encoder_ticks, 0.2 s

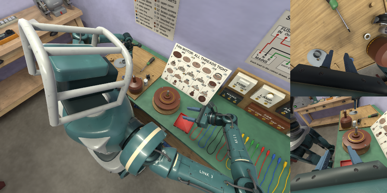R joints 89 75 -109 103 -30 66 -98, 372 -230 212, -17 85 -50, 98 19 -1, 55. L joints 93 55 -112 79 -85 71 -22, 511 381 119, 0 0 -100, -70 -71 0, 34. Torso joints 449. Base. Camera -10 -288 928, 36 37 -85, 67 -74 -3
3062,2901,810,3215,1708,2800,929,55,3102,2676,772,2952,1083,2854,1802,34,449,0,0,2048

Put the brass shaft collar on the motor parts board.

3067,2903,812,3217,1707,2803,934,55,3152,2654,756,3037,1088,2871,1861,34,445,0,0,2048
